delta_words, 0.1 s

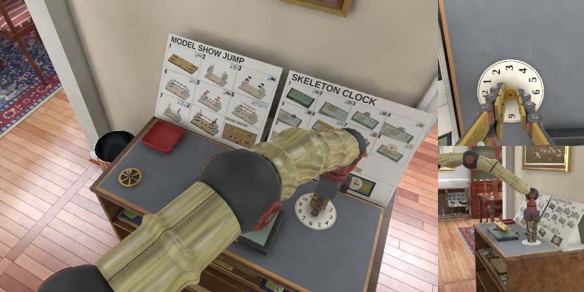R 294 856 485, 0 100 0, -46 1 -89, 19. Base. Camera 895, 1 77 64, 100 -1 0

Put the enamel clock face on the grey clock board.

R left 1 tipaway 0 open 16 B500500500
